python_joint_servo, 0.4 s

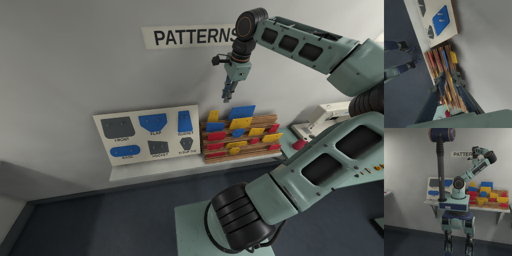R joints 79 54 107 100 -56 89 -61, 476 -127 421, 17 1 -99, 99 -1 17, 19. Torso joints 437. Base. Head -10 48. Camera -3 121 772, 66 -12 -74, -18 -98 0
arm.servo_j([1.381, 0.940, 1.865, 1.748, -0.969, 1.547, -1.057])
arm.gripper.move(0.019)
torso.move(0.437)
base.move(0.000, 0.000, 0.000)
head.move(-0.176, 0.837)

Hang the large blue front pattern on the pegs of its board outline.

arm.servo_j([1.350, 1.023, 1.761, 1.519, -1.060, 1.622, -1.290])
